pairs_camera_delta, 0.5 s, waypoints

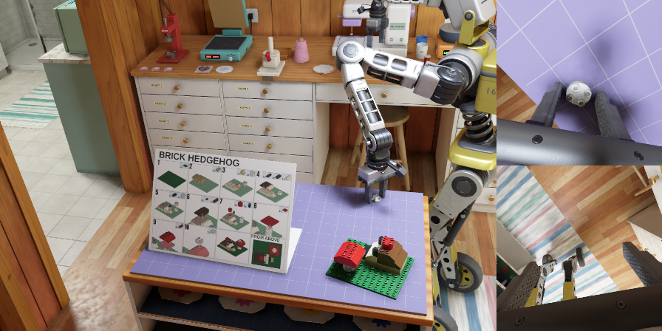R 540 -513 2154, 8 83 55, 58 -48 66, 110. L 405 99 1619, 8 83 55, -88 32 -35, 45. Base. Camera 1019, -8 -83 -55

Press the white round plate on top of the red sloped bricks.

L: position x=-2 y=-6 z=-9 rotation rx=+0.1 ry=+1.2 rz=+0.8 grip=-45 | base forward=+0 left=+0 turn_left=+0.0
